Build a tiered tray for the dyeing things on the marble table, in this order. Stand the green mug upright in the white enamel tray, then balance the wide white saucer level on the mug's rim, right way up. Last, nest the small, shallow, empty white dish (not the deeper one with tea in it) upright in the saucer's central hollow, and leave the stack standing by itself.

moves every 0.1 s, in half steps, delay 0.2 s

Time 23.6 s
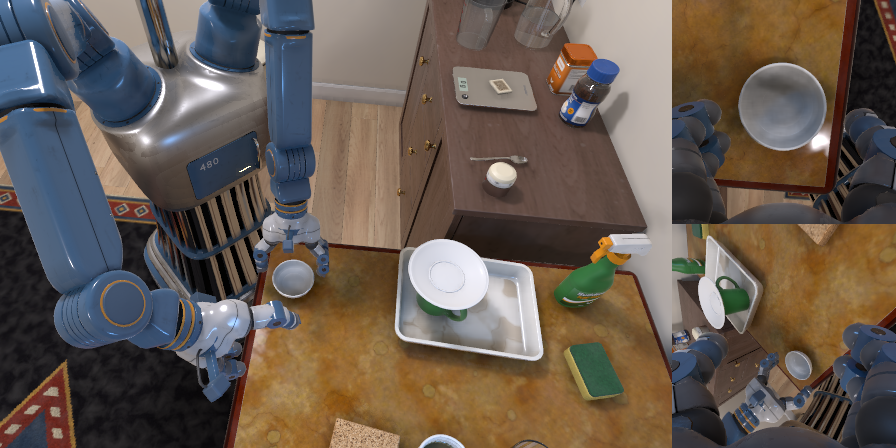C554 R485645308563576515429565473087t500445616i515554618m484554617e421571363 L494687362502592461400500496093t500558616i515443618m485442618e489572420

L501518494t500501500i500501500m500501500
hold
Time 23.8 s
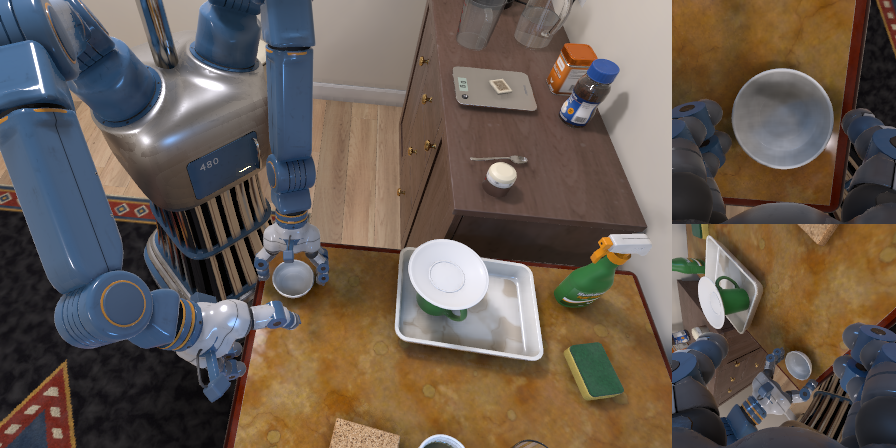C554 R485645308563576515429565473087t500445616i515554618m484554617e421571363 L494691360502592460400500496091t500557616i515444618m485443618e489575418

Lt500501500
Lt500498500i500502500m500502500
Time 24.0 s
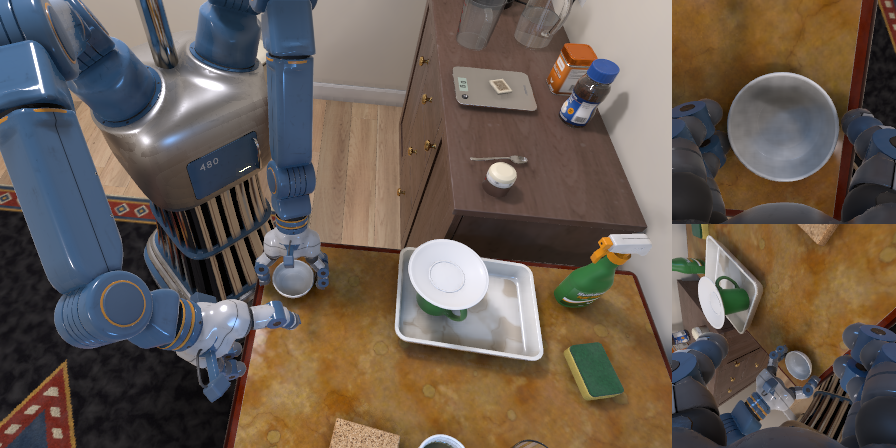C554 R485645308563576515429565473087t500445616i515554618m484554617e421571363 L494692359502592460400500496091t500557616i515444618m485444617e489575418

Lt500492500i500507500m500508500
Lt500489500i500511500m500511500
Lt500499500i500501500m500501500
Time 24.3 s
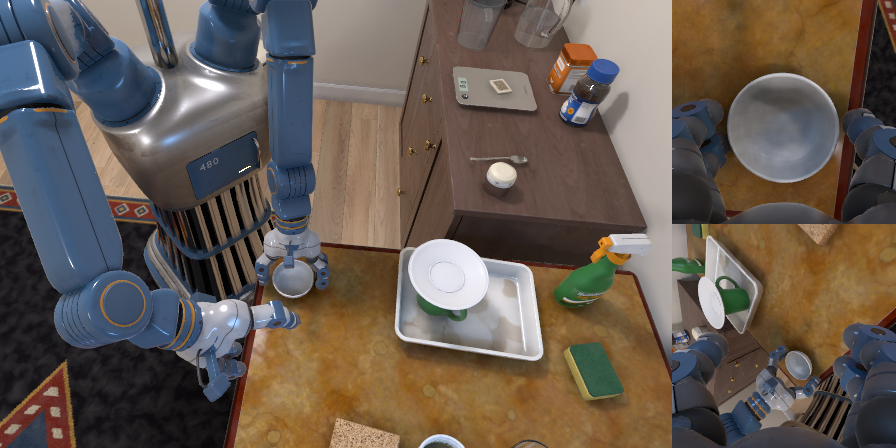C554 R485645308563576515429565473087t500445616i515554618m484554617e421571363 L494692359502592460400500496087t500556616i515446618m485446617e489575418

Lt500497500i500503500m500503500
Lt500495500i500503500m500504500
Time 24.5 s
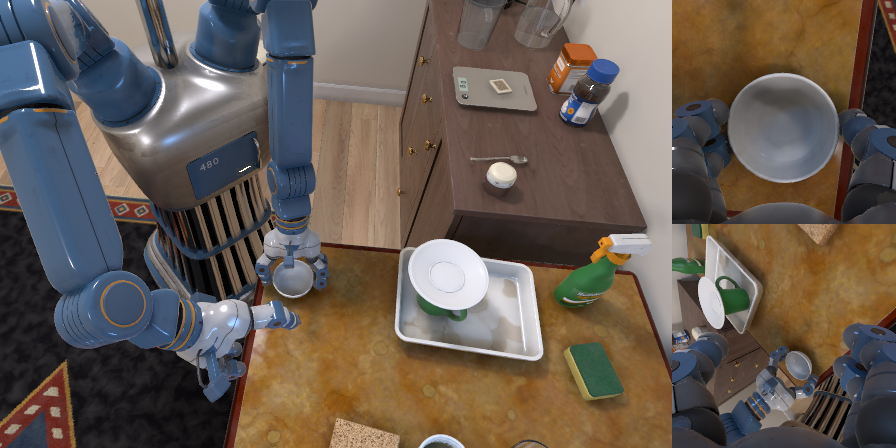C554 R485645308563576515429565473087t500445616i515554618m484554617e421571363 L494692359502592460400500496079t500552616i515450618m485450618e489575418

Li500505500
Lt500493500i500506500m500506500
Li500506500m500506500
hold
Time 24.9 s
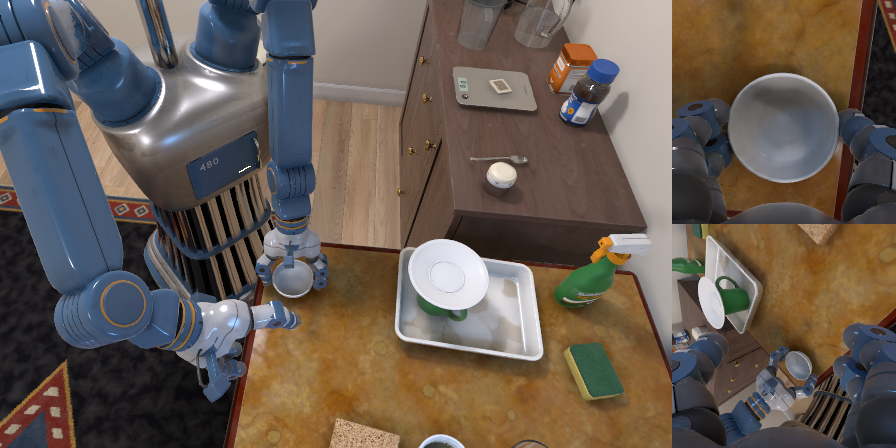C554 R485645308563576515429565473087t500445616i515554618m484554617e421571363 L494692359502592460400500496076t500550616i515451618m484451618e489575418

hold
L504480500500496500500
L509456500500494500500
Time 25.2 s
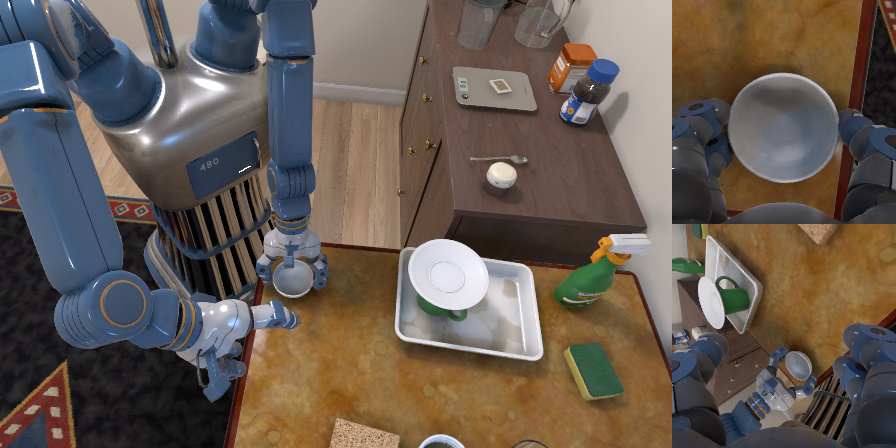C554 R485645308563576515429565473087t500445616i515554618m484554617e421571363 L494692359502592460400500496076t500550616i515451618m484451618e489575418

L516432498500492500500
L527420499501488498500
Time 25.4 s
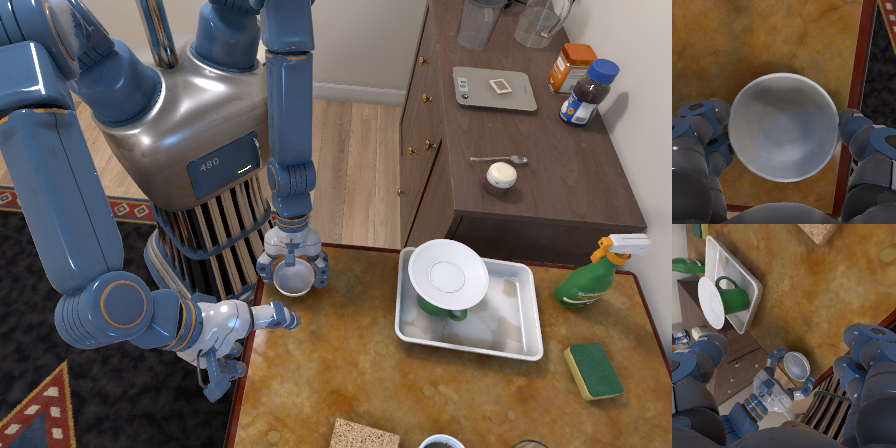C554 R485645308563576515429565473087t500445616i515554618m484554617e421571363 L495688359503592460400500493076t500550616i515451618m484451618e488571419

L545422496501488498500
L562434494501488498500
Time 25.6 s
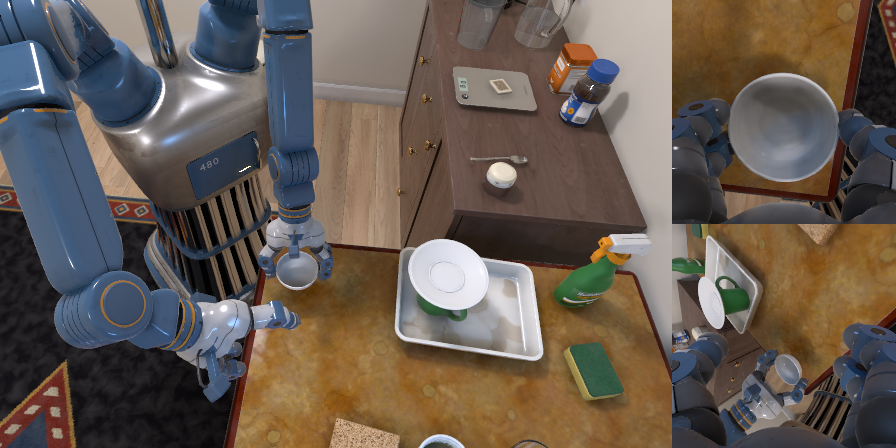C554 R485645308563576515429565473087t500445616i515554618m484554617e421571363 L498679359505592461401501489076t500550616i515451618m484451618e486565423

L578452493501486498500e524484524
L587468490500488500500e536500518
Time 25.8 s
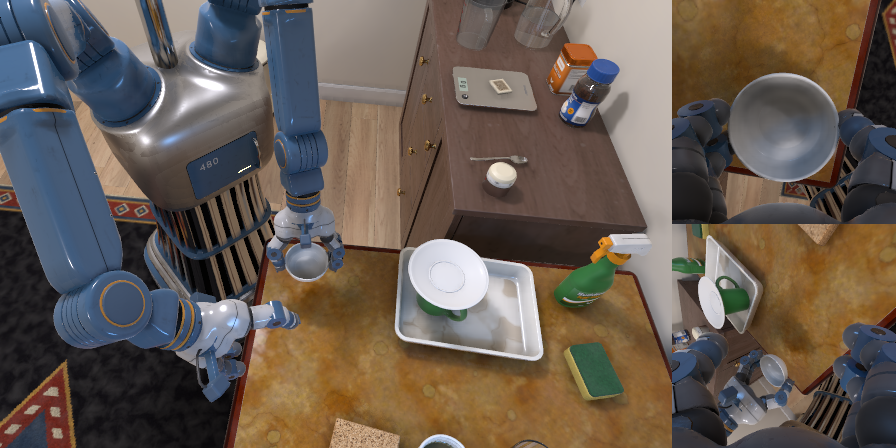C554 R485645308563576515429565473087t500445616i515554618m484554617e421571363 L505671358507592461401501485076t500550616i515451618m484451618e486561426

L594478491501488498500e536510512
L594480491501488498500e534514506
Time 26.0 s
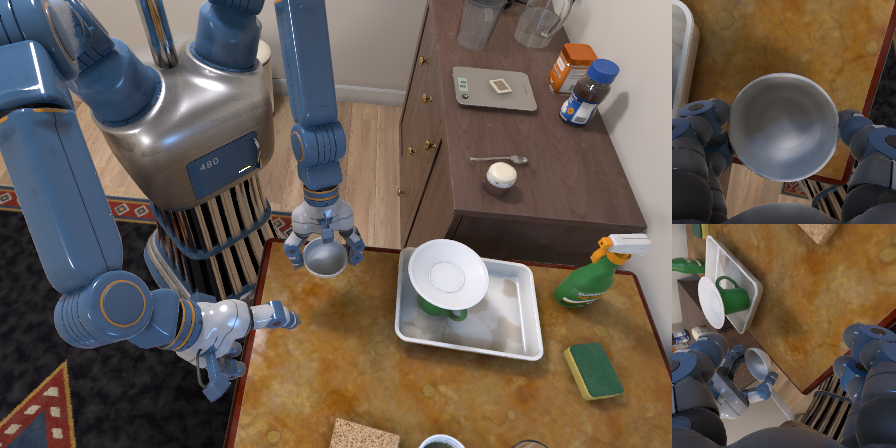C554 R485645308563576515429565473087t500445616i515554618m484554617e421571363 L512668358509592462402502481076t500550616i515451618m484451618e488561427

L593482493501488498500
L593484493499488497500
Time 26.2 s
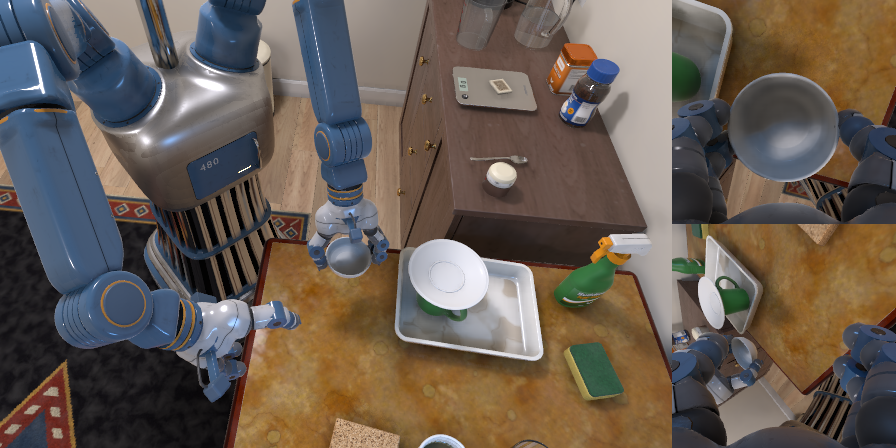C554 R485645308563576515429565473087t500445616i515554618m484554617e421571363 L522665356511592462403502476076t500550616i515451618m484451618e493562428

L595484492499488497500
L594482491501486498500
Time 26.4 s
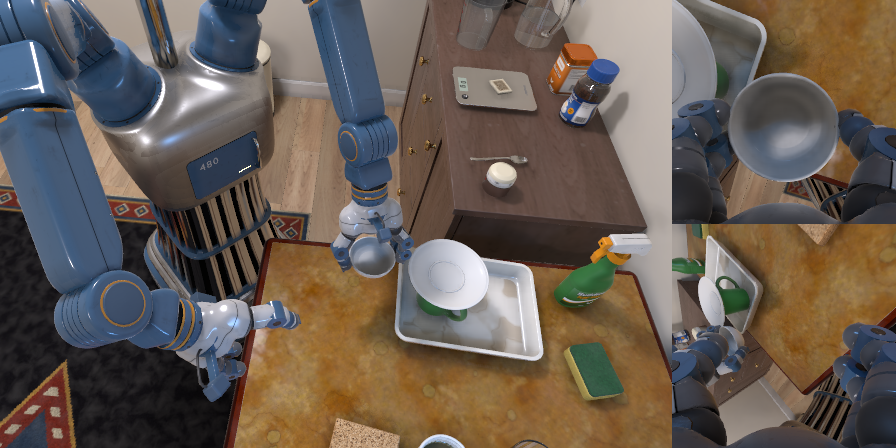C554 R485645308563576515429565473087t500445616i515554618m484554617e421571363 L533663355513592463404503472076t500550616i515451618m484451618e496564429

L591486492501486498500
L589490491499488497500
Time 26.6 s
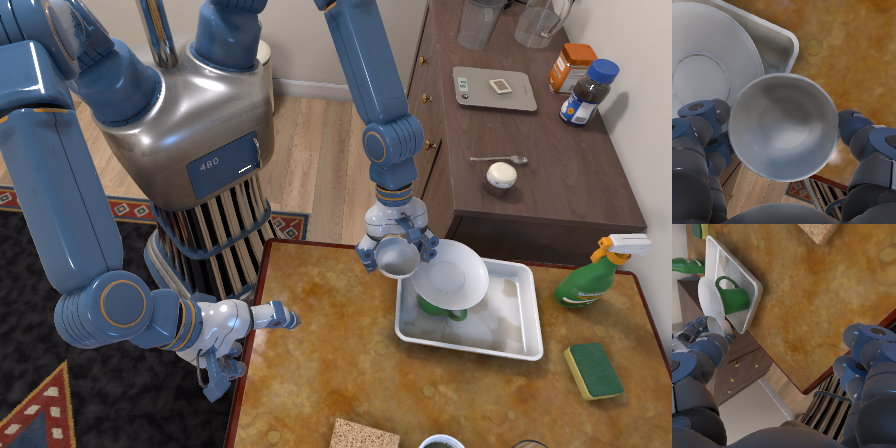C554 R485645308563576515429565473087t500445616i515554618m484554617e421571363 L543661354516592464406503467076t500550616i515451618m484451618e500567429

L578500493498490499500
L562512494498492499500
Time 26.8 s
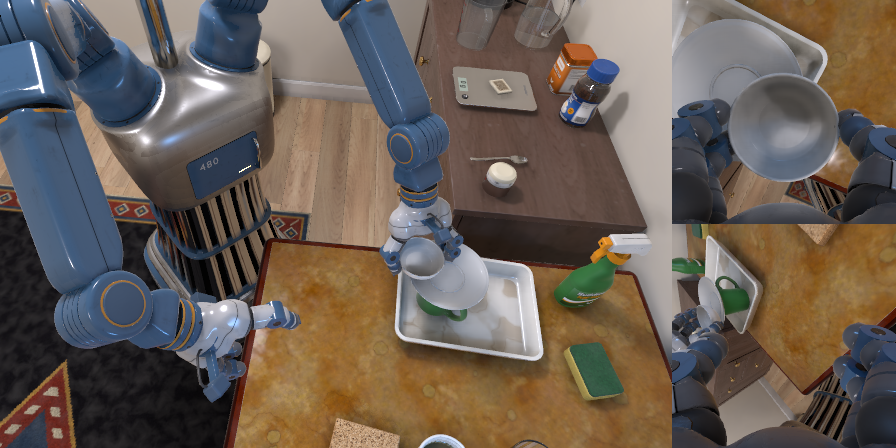C554 R485645308563576515429565473087t500445616i515554618m484554617e421571363 L556659353519592465408504461076t500550616i515451618m484451618e505574428

L540522498499494497500
L521526498501496498500
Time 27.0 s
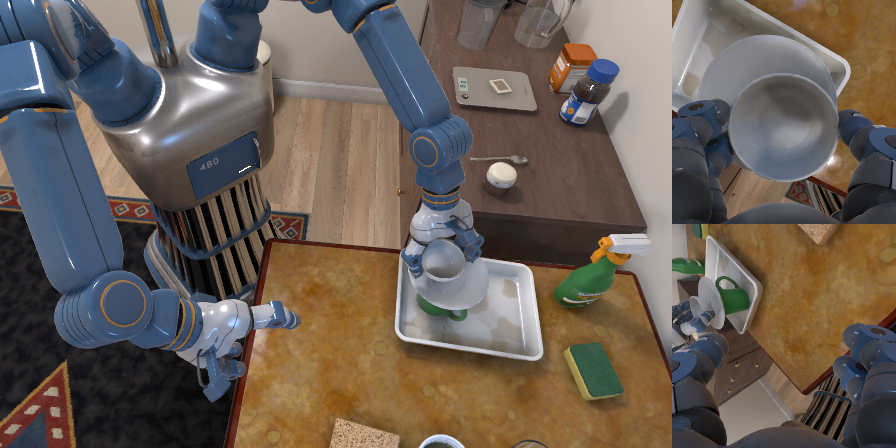C554 R485645308563576515429565473087t500445616i515554618m484554617e421571363 L563660352519592465409504458076t500550616i515451618m484451618e509580427

L507518499
hold
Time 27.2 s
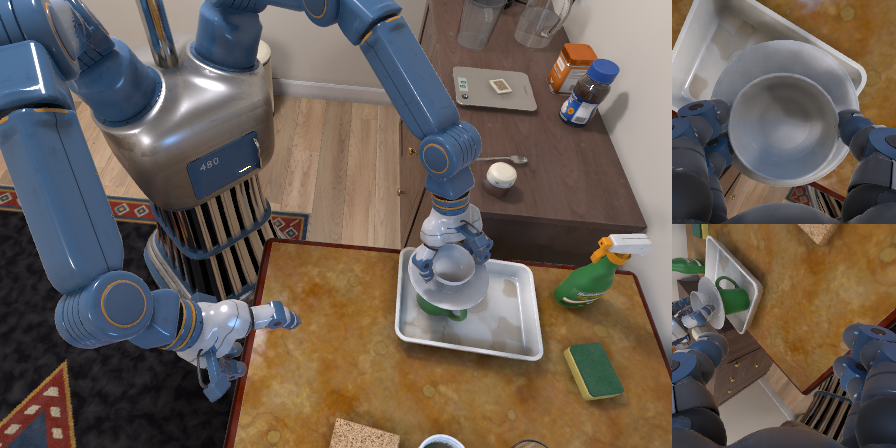C554 R485645308563576515429565473087t500445616i515554618m484554617e421571363 L565662352521592466410504457076t500550616i515451618m484451618e509582426

hold
hold
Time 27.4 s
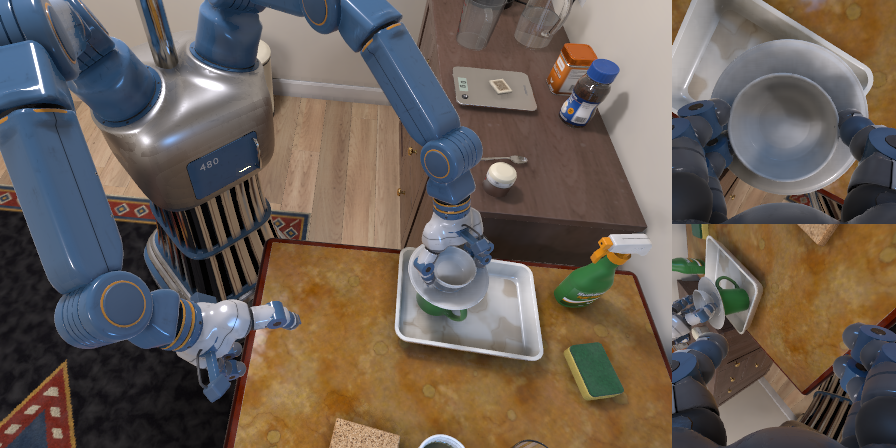C554 R485645308563576515429565473087t500445616i515554618m484554617e421571363 L566664352521592466410504457076t500550616i515451618m484451618e510585426

L497504501
L499508502
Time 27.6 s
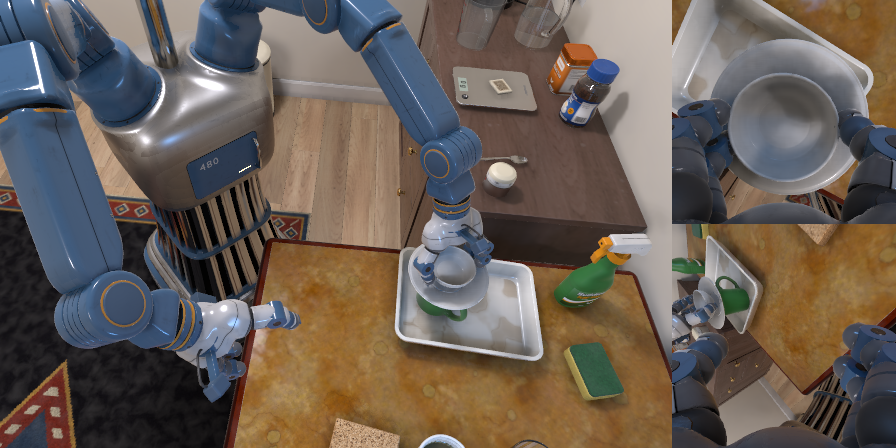C554 R485645308563576515429565473087t500445616i515554618m484554617e421571363 L566664352521592466410504457076t500550616i515451618m484451618e510585426

L497510501
L498510499t500495500i500505500m501504500
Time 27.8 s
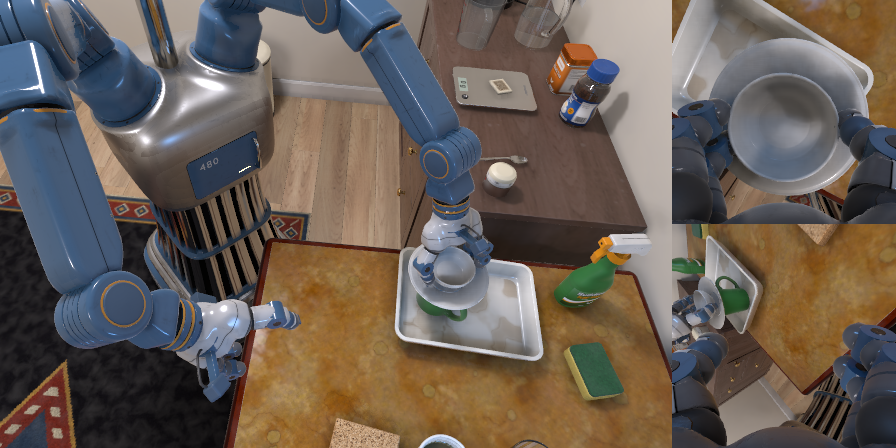C554 R485645308563576515429565473087t500445616i515554618m484554617e421571363 L566665352521592466410504457076t500550616i515451618m484451618e510585426

Lt500498500i500502500m500501500
Lt500501500i500499500m500499500
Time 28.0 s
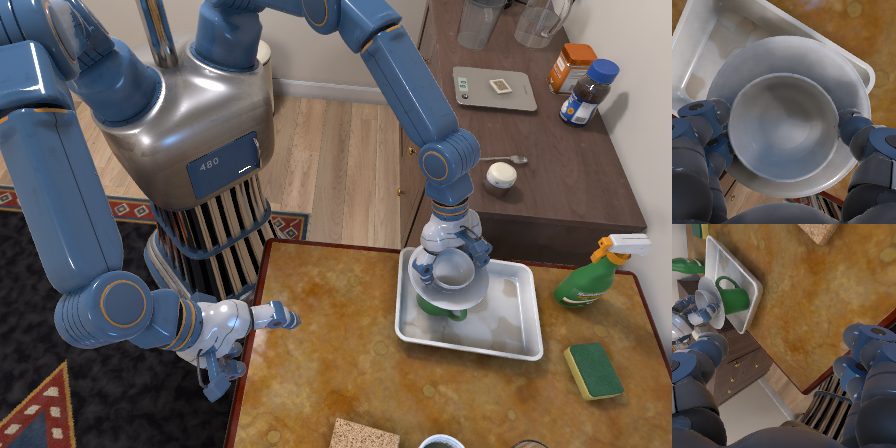C554 R485645308563576515429565473087t500445616i515554618m484554617e421571363 L566666352521592466410504457076t500550616i515451618m484451618e510585425

L499500502t500502500i500498500m500499500
Lt500502500i500498500m500498500
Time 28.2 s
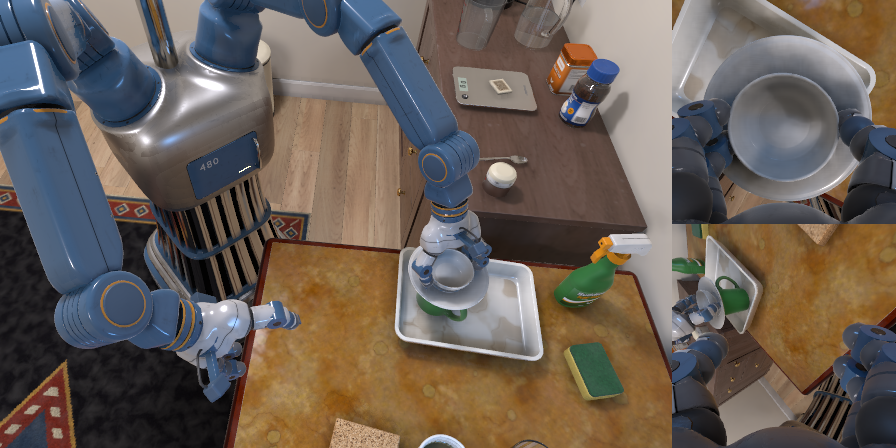C554 R485645308563576515429565473087t500445616i515554618m484554617e421571363 L566666352521592466410504457077t500550616i515451618m484451618e510586425

Lt500503500i500497500m500497500
Lt500504500i500496500m500496500
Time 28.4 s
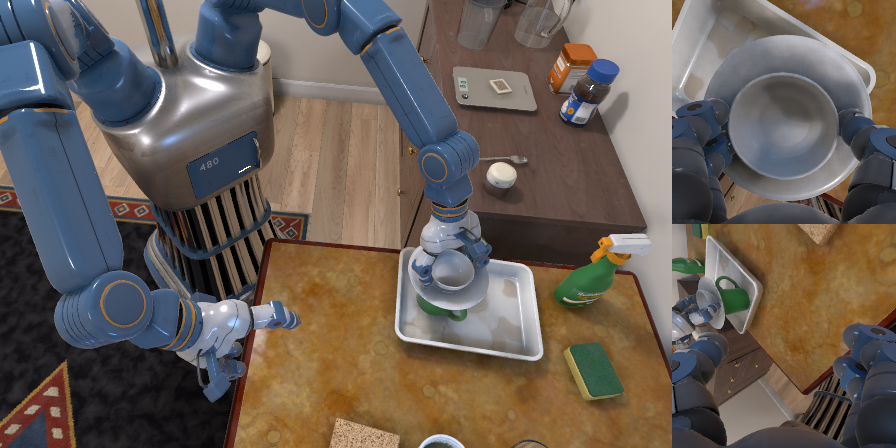C554 R485645308563576515429565473087t500445616i515554618m484554617e421571363 L566666352521592466410504457079t500551616i515449618m484450618e510585425

Li500497500m500496500
hold
hold
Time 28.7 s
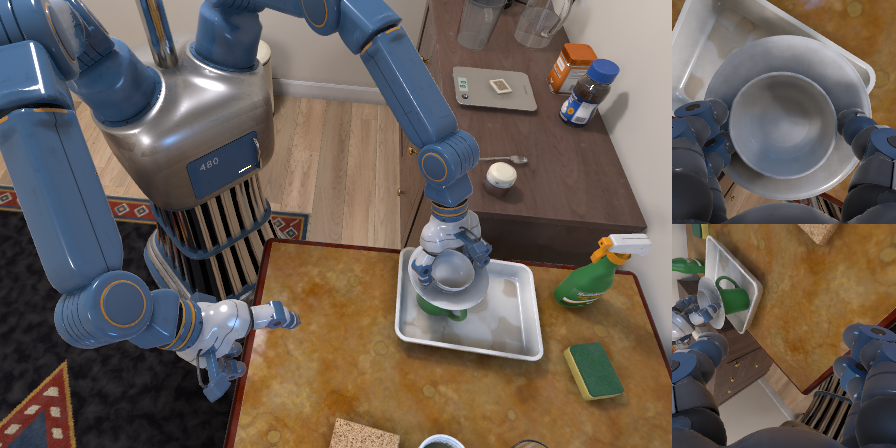C554 R485645308563576515429565473087t500445616i515554618m484554617e421571363 L566666352521592466410504457085t500555616i515446618m484447618e510585425

Lt500501500
hold
L499500502
L499498502
L500496500
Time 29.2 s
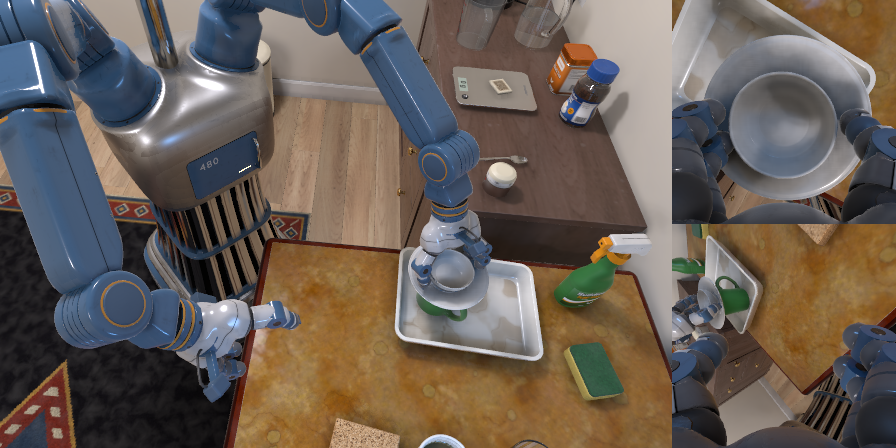C554 R485645308563576515429565473087t500445616i515554618m484554617e421571363 L566666352521592466410504457087t500555616i515446618m484446618e510585426

hold
hold
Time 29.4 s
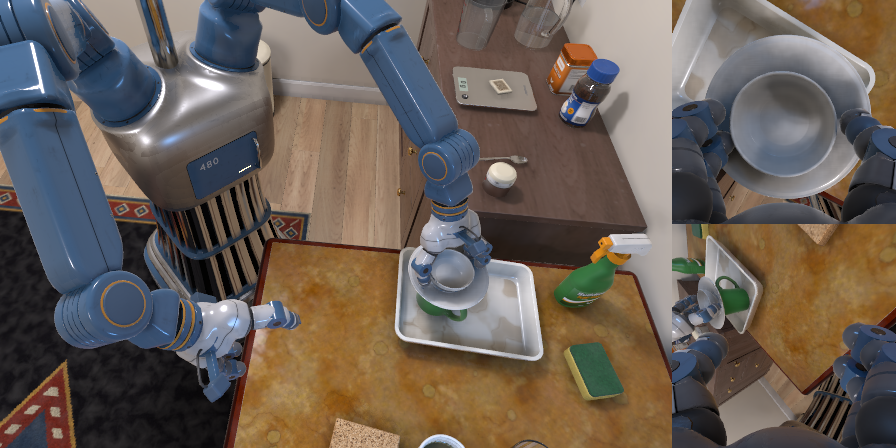C554 R485645308563576515429565473087t500445616i515554618m484554617e421571363 L566665352521592466410504457087t500555616i515446618m484446618e510585426

hold
L498480504
L494456508t500504500i500496500m500496500
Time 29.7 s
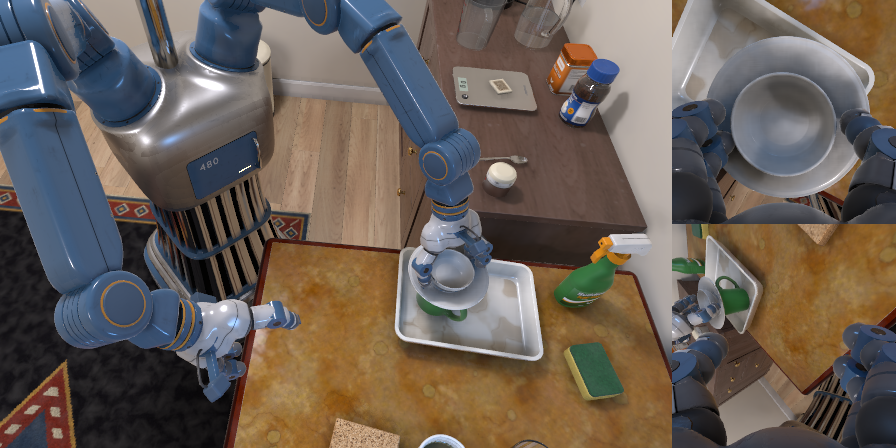C554 R485645308563576515429565473087t500445616i515554618m484554617e421571363 L566665352521592466410504457087t500556616i515446618m484446618e510585426

L489434519t500509500i500490500m500491500
L485428535t500512500i500488500m500488500
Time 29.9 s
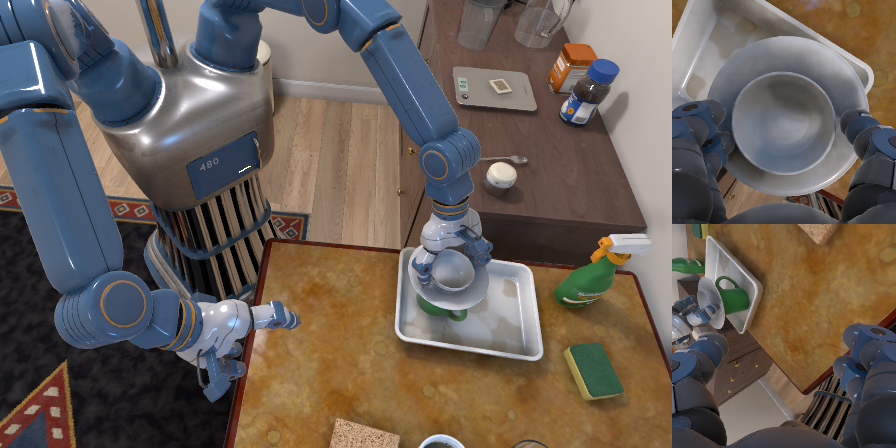C554 R485645308563576515429565473087t500445616i515554618m484554617e421571363 L566663352521592466410504457087t500556616i515446618m484446618e510584426

L477436553
L470454572
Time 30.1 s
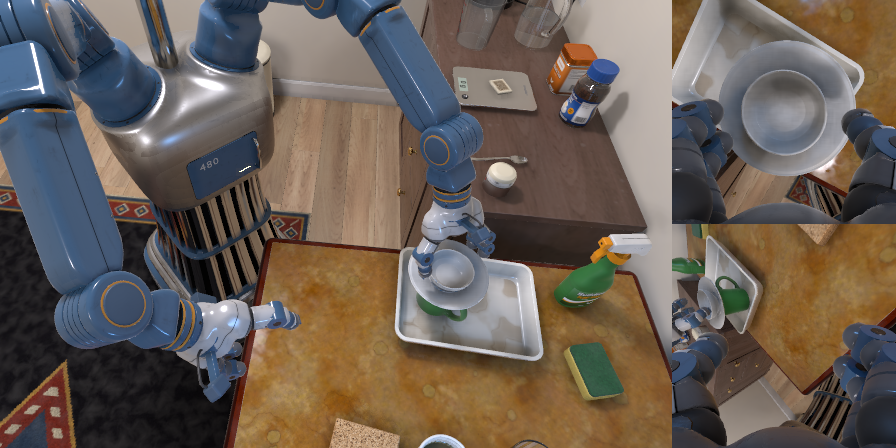C554 R485645308563576515429565473087t500445616i515554618m484554617e421571363 L565656354521592466410504457093t500558616i515443618m484443618e508577428

L467464584
L467468584
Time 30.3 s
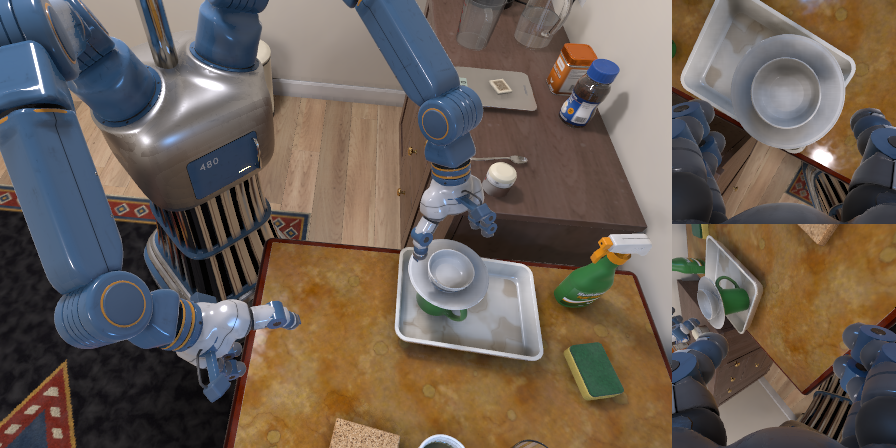C554 R485645308563576516429565473087t500445616i515554618m484554617e421571363 L561647362521592466410505457110t500567616i515435618m484435618e505563436

L468472578
L472478569
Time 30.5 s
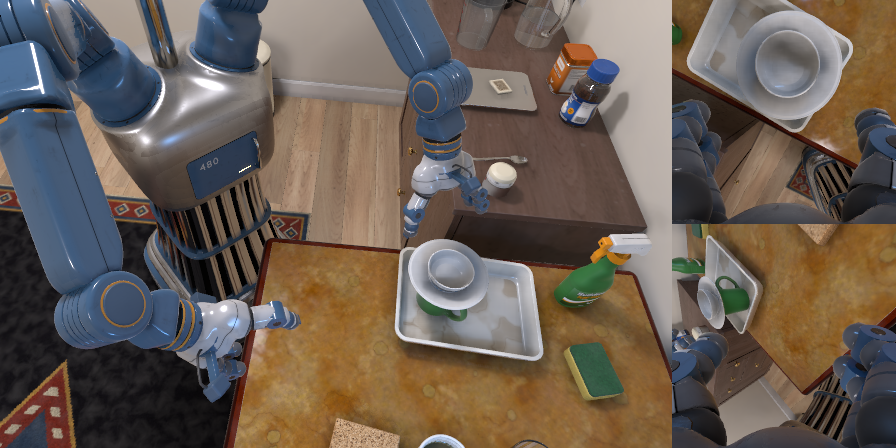C554 R485645308563576516429565473087t500445616i515554618m484554617e421571363 L558643371521592466410505457112t500568616i515434618m484433618e503554443

L478482554
L484486541
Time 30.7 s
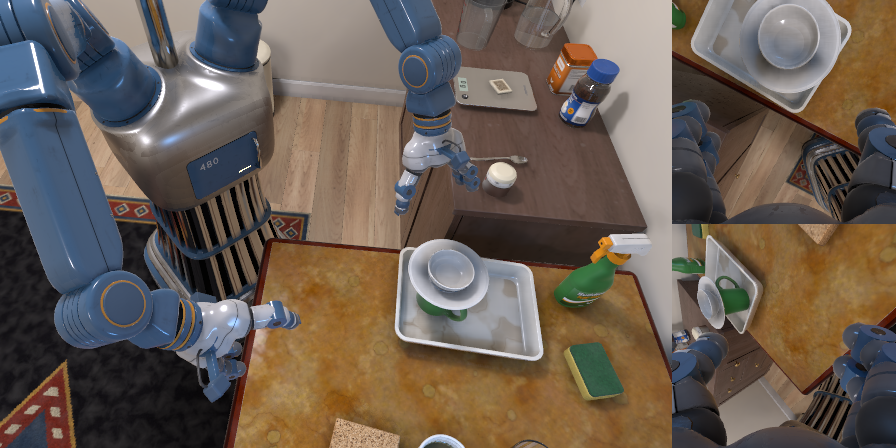C554 R485645308563576516429565473087t500445616i515554618m484554617e421571363 L555641378521591466410505457112t500568616i515433618m484433618e502551447

L492494523
hold
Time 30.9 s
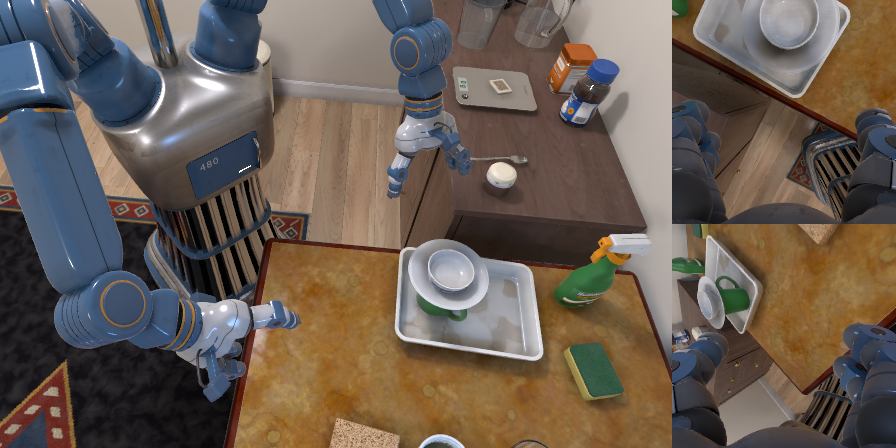C554 R485645308563576516429565473087t500445616i515554618m484554617e421571363 L553639384521592466410504457112t500568616i515433618m484433618e500547452

hold
hold
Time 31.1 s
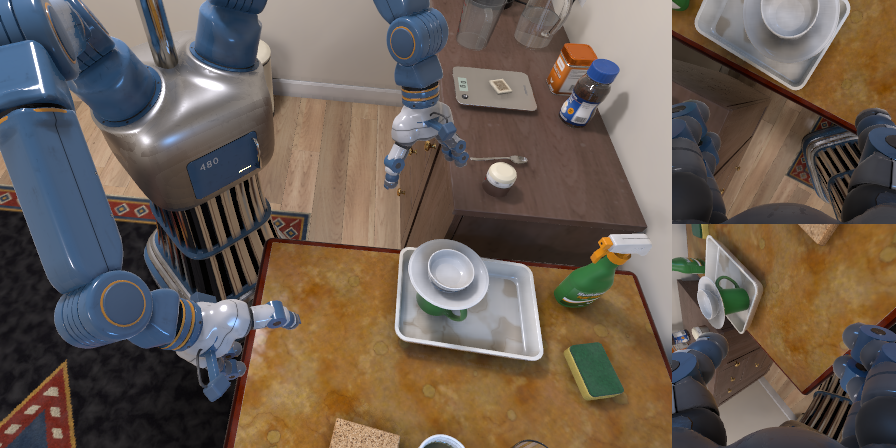C554 R485645308563576515429565473087t500445616i515554618m484554617e421571363 L552638387521592466410504457112t500568616i515433618m484433618e499545454

hold
hold
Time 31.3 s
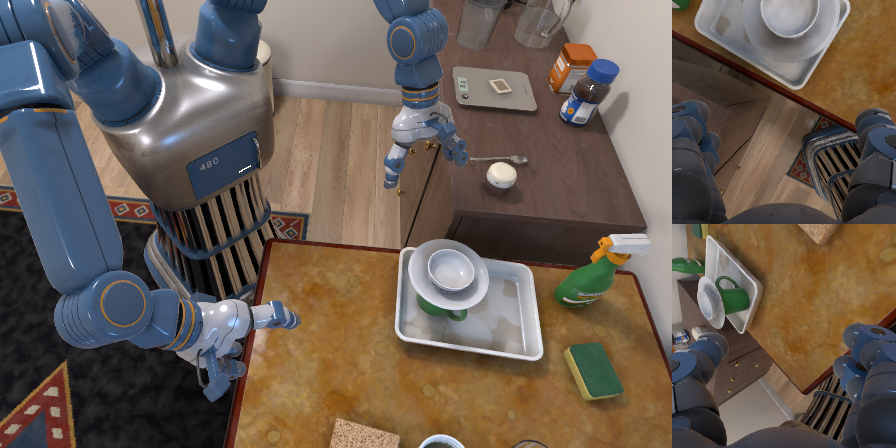C554 R485645308563576515429565473087t500445616i515554618m484554617e421571363 L552638387521592466410504457112t500568616i515433618m484433618e499545454

hold
hold
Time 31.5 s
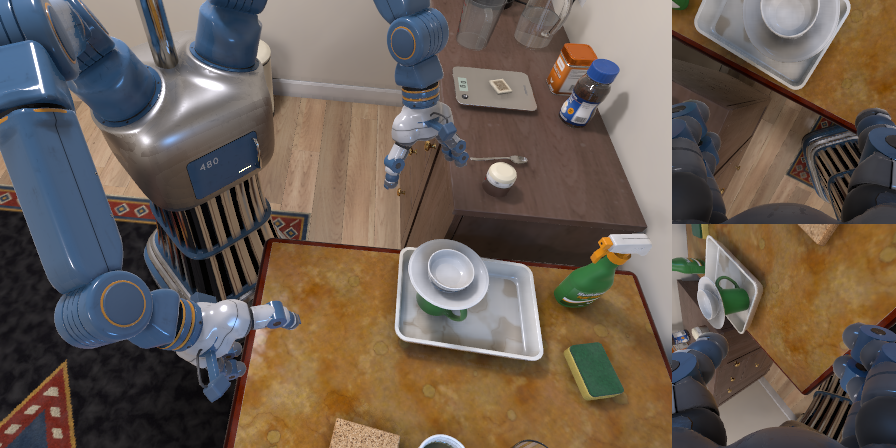C554 R485645308563576515429565473087t500445616i515554618m484554617e421571363 L552638387521592466410504457112t500568616i515433618m484433618e499545454

hold
hold
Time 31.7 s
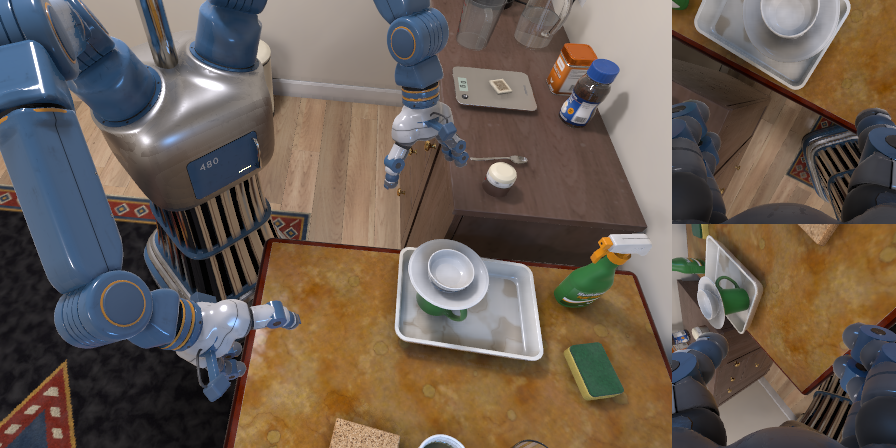C554 R485645308563576515429565473087t500445616i515554618m484554617e421571363 L552638387521592466410504457112t500568616i515433618m484433618e499545454

hold
hold
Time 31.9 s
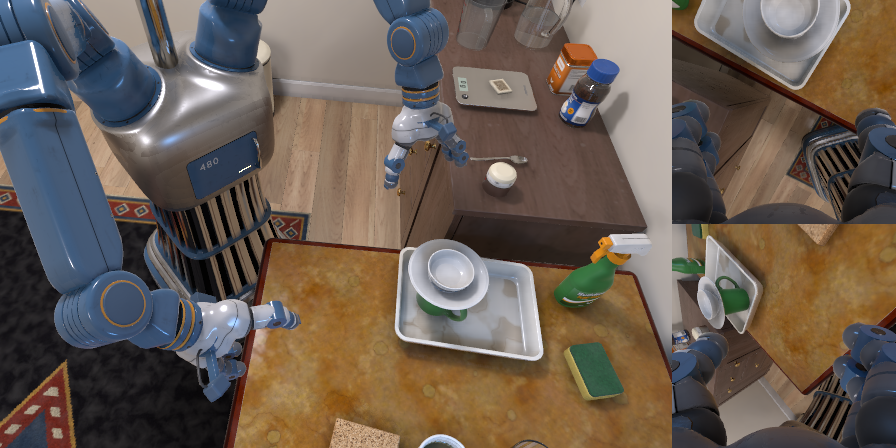C554 R485645308563576515429565473087t500445616i515554618m484554617e421571363 L552638387521592466410504457112t500568616i515433618m484433618e499545454

hold
hold
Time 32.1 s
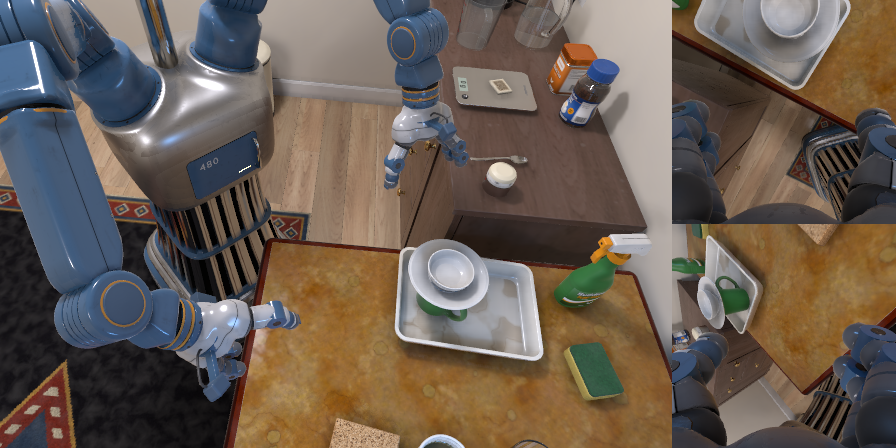C554 R485645308563576515429565473087t500445616i515554618m484554617e421571363 L552638387521592466410504457112t500568616i515433618m484433618e499545454

done
